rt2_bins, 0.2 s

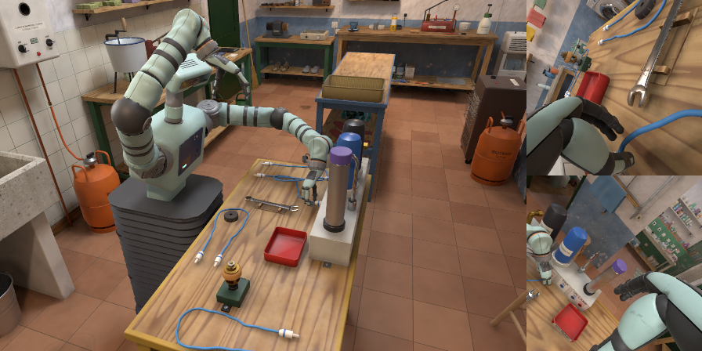R 371 -163 1345, 0 0 -100, 100 0 0, 81, tips 13 -10 103, 18 89 104, 3 90 105. L 592 10 905, 23 -8 -97, 32 95 0, 24, tips 12 -21 104, 19 -57 105, 5 -58 105. Base. Camera 771 -1090 1662, -27 82 -50, 95 30 -2

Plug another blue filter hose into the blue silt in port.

0 128 128 128 128 128 128 0 128 128 128 128 128 128 128 128 128 128 128 128 128 128 128 183 129 126 129 128 129 128 128 129 128 128 128 128
